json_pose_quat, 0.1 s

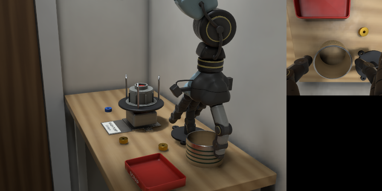R 616 -344 61, 1 4 -100, 26 96 4, 107, tips 0 -67 176, 30 116 165, 0 63 178, -30 117 164. Camera 51 -839 409, 57 76 -31, 80 -60 0
{"arm": {"position": [0.616, -0.344, 0.061], "rotation": [0.003, 0.133, 0.991, 0.020], "gripper": 0.107, "thumb": [0.000, -0.067, 0.176], "index": [0.030, 0.116, 0.165], "middle": [0.000, 0.063, 0.178], "ring": [-0.030, 0.117, 0.164]}}

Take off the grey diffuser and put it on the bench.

{"arm": {"position": [0.615, -0.341, 0.083], "thumb": [0.000, -0.066, 0.176], "index": [0.030, 0.121, 0.161], "middle": [0.000, 0.064, 0.178], "ring": [-0.030, 0.125, 0.157]}}
